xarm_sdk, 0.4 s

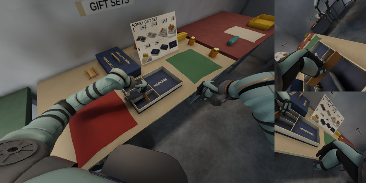R 447 -201 141, 0 0 -100, 97 26 0, 13, tips 12 26 104, 18 52 106, 3 52 105. L 465 69 74, 9 -10 -99, -66 74 -14, 0, tips 13 -32 104, 17 -42 105, 5 -41 105. Base. Camera 164 18 509, 56 16 -82, 22 -97 -4
right.set_servo_cartesian([447.2, -201.1, 141.0, 179.9, 0.0, 105.2])
right.set_gripper_position(140)
right.move_thumb(12.5, 26.0, 104.3)
right.move_index(18.2, 51.8, 105.8)
right.move_middle(3.5, 52.0, 105.2)
left.set_servo_cartesian([464.8, 69.2, 74.1, -171.9, 0.0, -138.4])
left.set_gripper_position(0)
left.move_thumb(12.7, -31.9, 103.6)
left.move_index(17.4, -41.5, 105.0)
left.move_middle(5.1, -41.2, 105.0)
base.move(0.0, 0.0, 0.0)

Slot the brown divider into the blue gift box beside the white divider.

right.set_servo_cartesian([447.0, -200.9, 141.2, 179.9, 0.0, 105.2])
right.move_thumb(12.5, 25.3, 104.0)
right.move_middle(3.5, 52.2, 105.3)
left.set_servo_cartesian([464.5, 68.5, 74.4, -171.2, 0.0, -136.8])
left.move_thumb(14.8, -56.9, 91.6)
left.move_index(15.9, -24.5, 96.1)
left.move_middle(4.0, -30.7, 98.1)
base.move(0.0, 0.1, 0.0)
